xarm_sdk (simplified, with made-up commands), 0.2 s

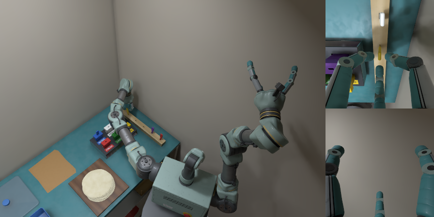R 229 -145 982, 96 21 18, 27 -86 -44, 142, tips 0 -82 147, 71 41 147, -71 41 147. L 534 581 117, 0 0 -100, 98 18 0, 26, tips 0 21 147, 18 -11 147, -18 -11 147. Base. Camera -511 -8 1533, 62 19 -76, 37 -93 7
right.set_servo_cartesian([229.2, -145.0, 981.8, -67.7, -61.6, -97.3])
right.set_gripper_position(850)
right.move_thumb(0.0, -81.8, 146.7)
right.move_index(70.8, 40.8, 146.7)
right.move_middle(-70.8, 40.8, 146.7)
left.set_servo_cartesian([533.6, 581.2, 117.3, -179.8, 0.0, 100.4])
left.set_gripper_position(154)
left.move_thumb(0.0, 20.6, 146.5)
left.move_index(18.5, -10.6, 146.7)
left.move_middle(-17.8, -10.8, 146.8)
base.move(0.0, 0.0, 0.0)

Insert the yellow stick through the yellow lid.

right.set_servo_cartesian([229.4, -145.1, 981.8, -67.6, -61.7, -97.4])
right.move_index(70.7, 40.8, 146.8)
right.move_middle(-70.7, 40.8, 146.8)
left.set_servo_cartesian([534.1, 580.9, 96.3, -179.8, 0.0, 100.4])
left.set_gripper_position(110)
left.move_thumb(0.0, 15.6, 146.5)
left.move_index(13.5, -7.7, 146.7)
left.move_middle(-12.8, -7.8, 146.8)
